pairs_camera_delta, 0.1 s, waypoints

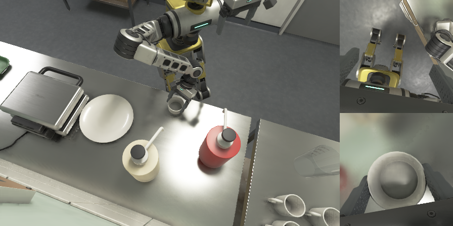R 28 -39 947, -36 70 61, -73 -62 28, 76. L 226 -311 692, -2 44 90, -90 39 -21, 110. Camera 1758, 2 -44 -90

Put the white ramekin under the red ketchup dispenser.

R: position x=+20 y=+12 z=-5 rotation rx=+0.2 ry=-3.9 rz=-8.1 grip=-8 | L: position x=+0 y=+0 z=+0
